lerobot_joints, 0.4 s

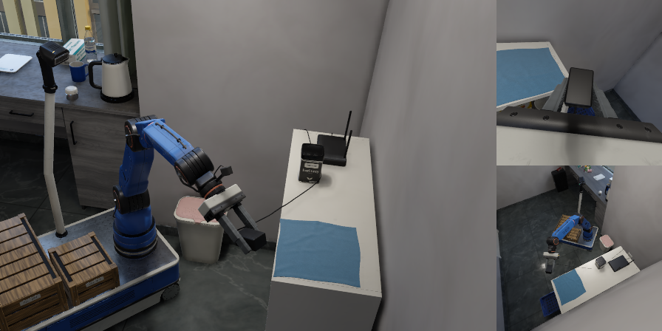R joints 98 24 52 22 45 150, 204 -1037 1138, 14 -87 -47, -97 -21 9, 49. Camera -439 -1791 2121, 51 63 -59, 80 -59 6
{"j1.pos": 98.3, "j2.pos": 23.7, "j3.pos": 52.1, "j4.pos": 22.1, "j5.pos": 45.3, "j6.pos": 149.6, "grip.pos": 39}

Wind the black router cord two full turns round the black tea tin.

{"j1.pos": 106.4, "j2.pos": 22.6, "j3.pos": 53.7, "j4.pos": 21.7, "j5.pos": 44.9, "j6.pos": 149.9, "grip.pos": 31}
